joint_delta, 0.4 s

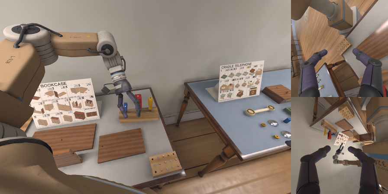R joints 75 69 -61 97 -71 46 -49, 371 -262 394, 0 85 -53, -100 0 0, 46, tips 0 -32 145, 0 31 146. L joints 103 48 -109 92 -71 52 41, 323 230 323, -40 -57 -71, 0 78 -62, 68, tips 0 44 146, 0 -41 147. Torso joints 618. Base. Head 28 44. Camera 89 38 712, 63 34 -70, 47 -88 0

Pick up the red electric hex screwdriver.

R501500501501499500501499t500500500i500500500 L612406359435491510337497t500497500i500500500
